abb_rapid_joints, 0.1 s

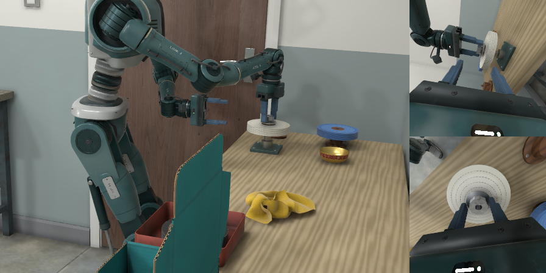R joints 57 -5 -51 58 39 -101 83, 535 15 120, 1 0 -100, 61 79 0, 49. L joints 18 35 -86 113 -74 -70 11, 380 56 121, 97 -23 1, 1 0 -100, 65. Torso joints 447. Base. Camera 345 -1911 559, -2 97 -26, 100 3 4
T_ROB_R: MoveAbsJ [57.3,-4.9,-50.8,57.5,39.1,-100.7,82.8], vmax, fine, tool0;
T_ROB_R: g_MoveTo 49.3;
T_ROB_L: MoveAbsJ [17.8,35.5,-85.7,113.4,-73.6,-69.6,10.9], vmax, fine, tool0;
T_ROB_L: g_MoveTo 64.8;
Set_torso [446.8];
Set_base [0.0,0.0,0.0];

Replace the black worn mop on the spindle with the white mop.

T_ROB_R: MoveAbsJ [59.0,-3.7,-54.6,57.4,43.3,-99.2,57.0], vmax, fine, tool0;
Set_base [0.0,-0.2,0.0];
